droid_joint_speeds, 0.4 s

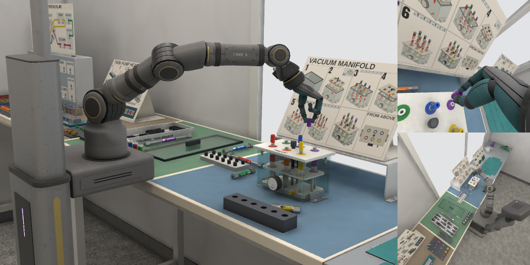R joints 71 53 54 55 -49 52 16, 508 -429 221, 1 2 -100, 75 -66 0, 2, tips 14 28 105, 14 48 106, 5 37 54. Torso joints 584. Base. Camera -721 -1450 553, 60 76 -23, 78 -62 0

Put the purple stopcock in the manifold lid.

[0.01, 0.14, -0.08, -0.01, -0.05, -0.16, 0.03, 1.00, 0.000, 0.000, 0.000, 0.000, 0.000, 0.000, 0.000, 0.000, 0.000, -0.001, 0.000, 0.000, 0.000]
